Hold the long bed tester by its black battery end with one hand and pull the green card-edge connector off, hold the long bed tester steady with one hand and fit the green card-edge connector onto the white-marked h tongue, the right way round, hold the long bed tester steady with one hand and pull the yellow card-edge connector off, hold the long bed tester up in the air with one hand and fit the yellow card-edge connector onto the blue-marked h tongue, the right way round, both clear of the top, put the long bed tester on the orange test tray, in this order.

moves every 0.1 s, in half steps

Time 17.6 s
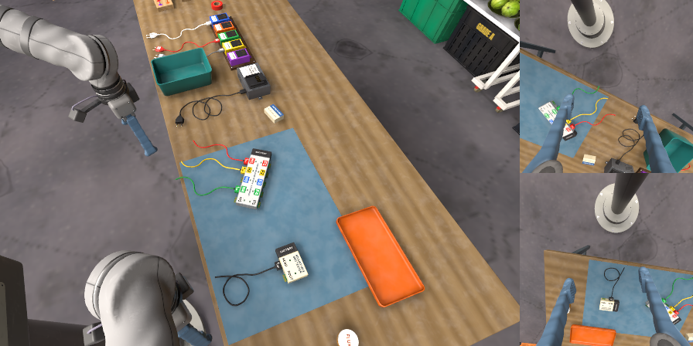C559 R458656264500600500438500578124e481601185 L412660375500600500438500578124e333568380

R500500500500500500460 L500500500500500500470
R506502501500504502460 L507500504502508492500
R514506501500510502460 L521500508505518483500
R532512502501526506500 L537500518511532467500
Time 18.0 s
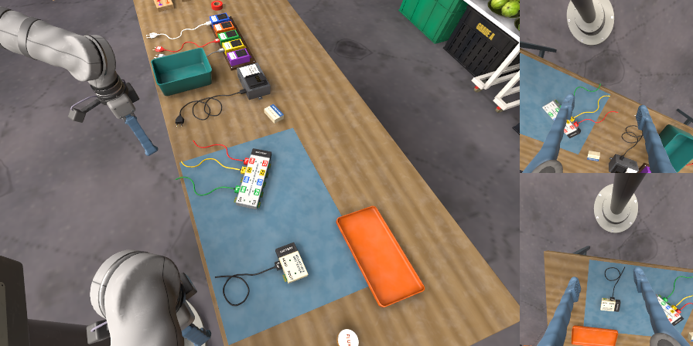C559 R459657265499600500441499581092e481601184 L414660376505600501443502582113e331570381

R555520503500542510460 L555498523516544452500
R576526505501558515460 L564498525518552440500
R591530506501568516460 L568496526518552432500
R598534507501574516460 L569494524518548430500
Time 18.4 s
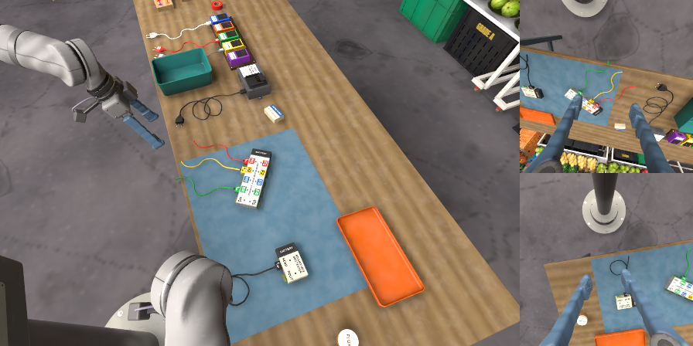C559 R472661265490600502471495596045e482606182 L424660380539592504471508595094e319586387

R602536508501576516460 L567494522518542428500
R602536508503576517476 L567494522524542429500
R603536506503576517500 L565494521534542433500
R602536508503576517500 L565494521545542438500
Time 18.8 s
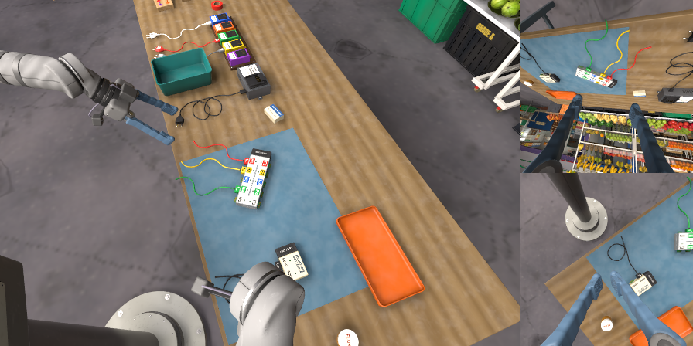C559 R489667267482598509516494599017e482613180 L435659384572569503498499600094e306611390

R604536509501576516500 L565494519557540440500
R594532509501570516500 L558496516557536448500
R578526506502558513500 L547496511551530457500
R562520504502546509500 L537496507544524466500
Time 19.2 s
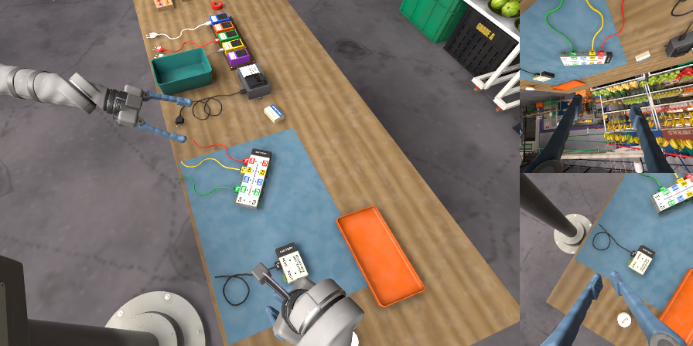C559 R505673268477596517553497585017e483618182 L445658387589545504513466593094e304618389

R554518505503540507500 L531498506540520471500
R548516506503536505500 L528500502535518476500
R540514506504530503500 L522500500530516482500
R534512505504526503500e500522502 L518502500527512485500
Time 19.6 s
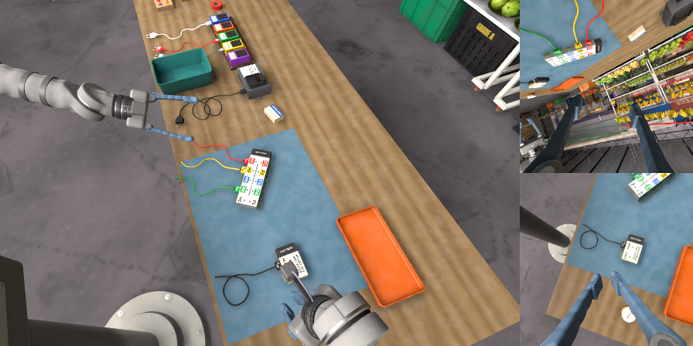C559 R512675269478595523569498572017e483622183 L450658387595532503516446583094e307616390

R530510504504522501500 L516500501527510487500
R530510502504522501500 L518500502527510487500
R532510502504522501500 L518498504527510487500
R532510502504522503500 L518500502527510487500
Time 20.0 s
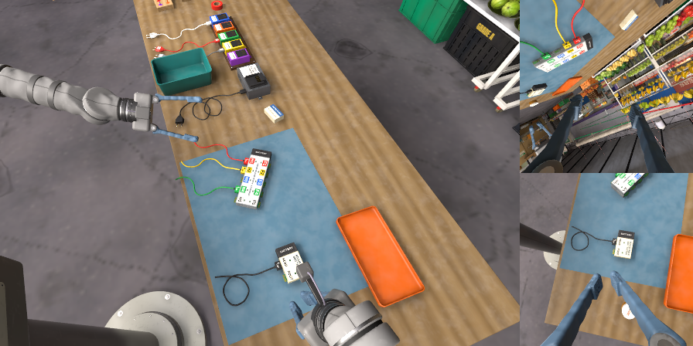C559 R517677270480594528577498564017e483625183 L452658388597526502516435574094e309618391

R536512503506526501500 L518500502531512486500
R540512504506528501500 L520500500536512485500
R542514504508530500500 L520500500538514483500
R544514505508532500500 L523500498540514484500
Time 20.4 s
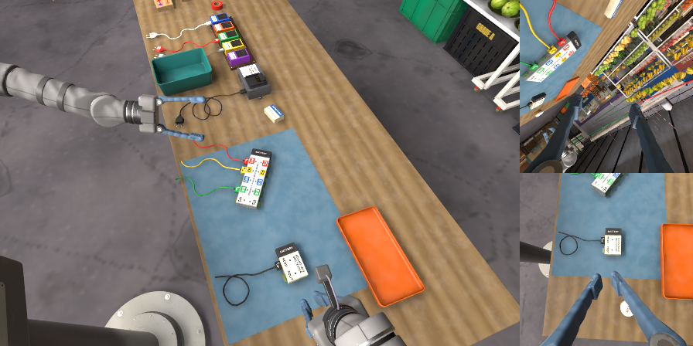C559 R524679270484593534587497549017e482627183 L456658388599516499514418556094e314617392

R556518505510540500500 L529502498551516480500e551476510
R574522507513552498500 L538502495568522475500e579458512
R590530508516564499500 L544506495585526472500e606442511
R598532509518568500500 L544508493596528470500e626432505
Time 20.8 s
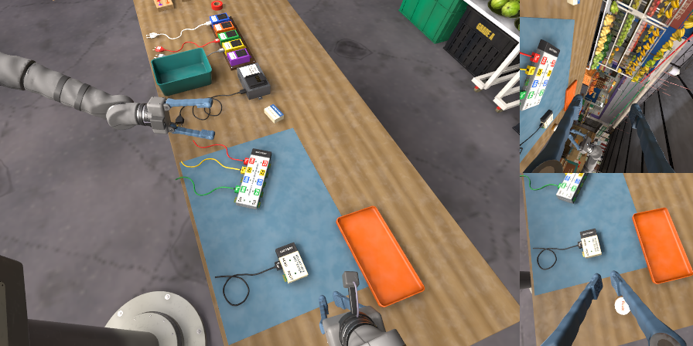C559 R537683272496590544598494520017e482632183 L463659388599504490506402517094e325611394

R600532508518570500500 L541510490598528471500e636432495
R601532506518572500500 L541512490599528473500e633444488
R601532506518572500500 L539512489597530475500e613464484
R601530506518572500500 L537516487596530476500
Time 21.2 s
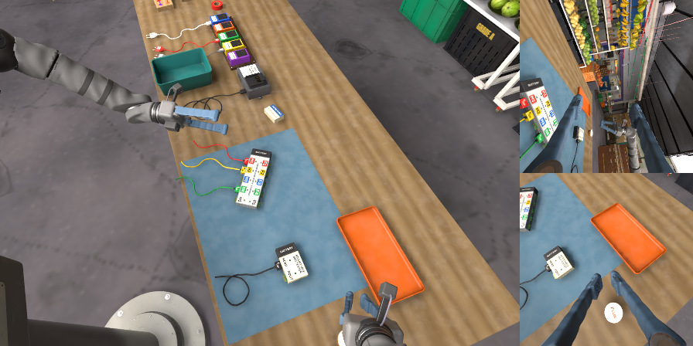C559 R554688273515585551598496478017e481639185 L469661386596499474489409461094e347601393

R600530508517572497500 L535520487596532478500
R599532506517572497500 L534526484596532480500
R589532506517570495500 L534528482595536482500
R579536504516570493500 L533532480595538484500
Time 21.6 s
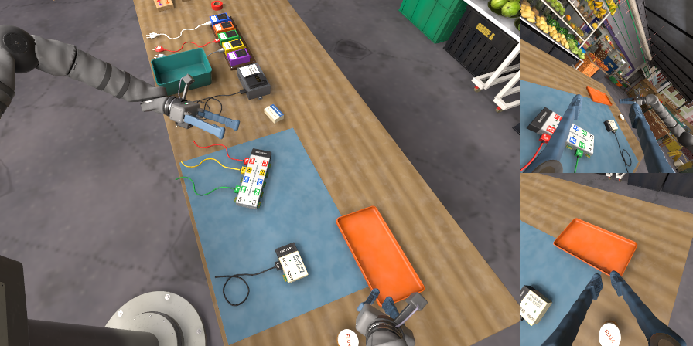C559 R570694274536580548581499441017e480643191 L475665383590509457468446422094e361600390

R567536501512570490500 L531534480592542488500e571484473
R557538501509568487500 L529536479590542489500
R549536500507564485500 L526538481585544493500e563482470
R540534502507560485500 L524542480582546496500e564480466
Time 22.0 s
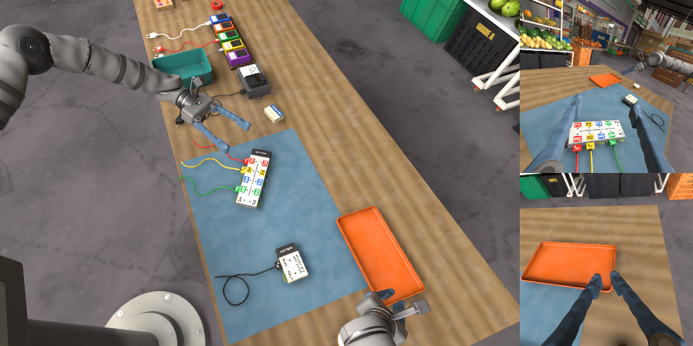C559 R579700274557575534552500415017e479648196 L480671380578530445444492417094e373597386

R533528500507548487500e494512540 L522544480581550502500e565482462
R522520502506536491500e498502532 L516544479576548505500e553484468
R515510499503522495500e500494520 L511530484554534505500e531488478
L505516493528518502500
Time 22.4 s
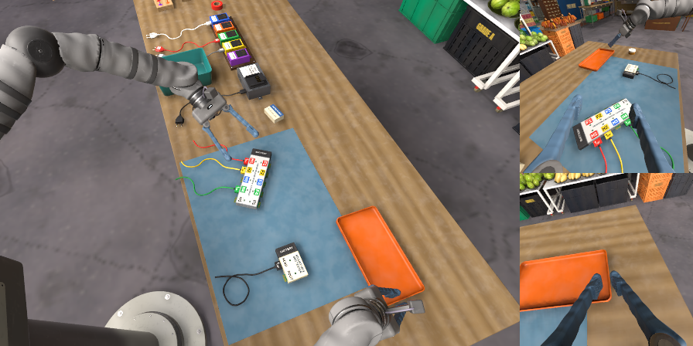C559 R583704274566571525535501406017e478650202 L483677377564552443426519435094e382595380

hold
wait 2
R500500502
hold
L500498500
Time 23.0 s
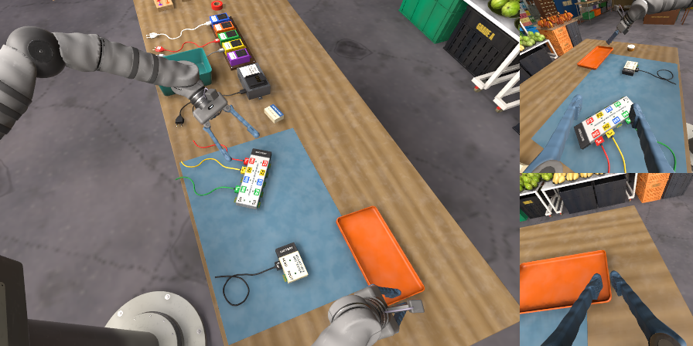C559 R583704274566571524533500406017e478649203 L483678377562555444425522438094e382595380

L502496500500498498500
L506492501503498495500
L510490502504496493500
L513486505504496491500e496494499
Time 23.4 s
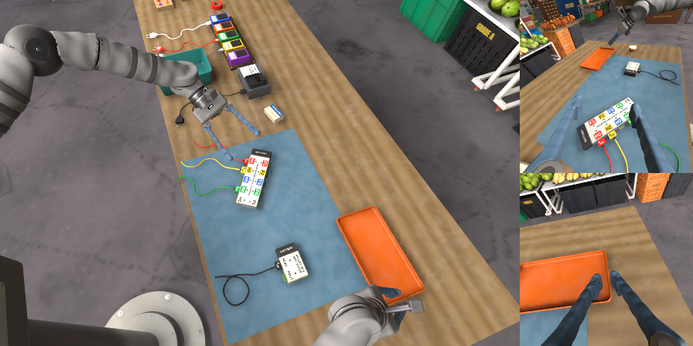C559 R583704274566571524533500406017e478649203 L484677377564554446426525437094e381594380

L513484505502496488500e496492499
L515482507505494485500e494492501
L516480509505492483500e491490502
L518478512508490481500e489488502
